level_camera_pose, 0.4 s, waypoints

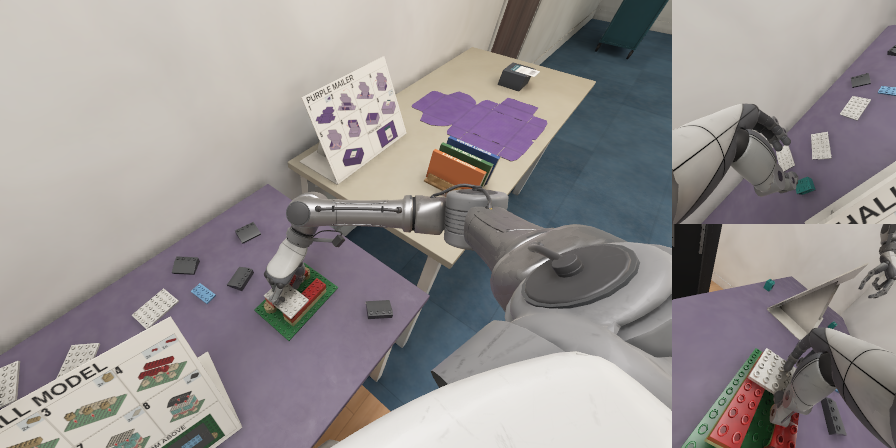R -117 721 396, -4 100 -8, -62 -9 -78, 21, tips 15 25 123, 18 76 124, 7 48 67, -11 47 61. L -578 529 125, 2 100 -1, 53 -2 -84, 42, tips 14 -22 134, 26 -80 135, 7 -80 135, -11 -44 72. Base. Camera 779, 0 75 66, 100 0 0
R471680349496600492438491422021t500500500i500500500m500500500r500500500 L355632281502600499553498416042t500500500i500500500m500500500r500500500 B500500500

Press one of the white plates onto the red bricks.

R471681349496600492437491423006t500501500i500499500m500500501 Lt500501500r499500500
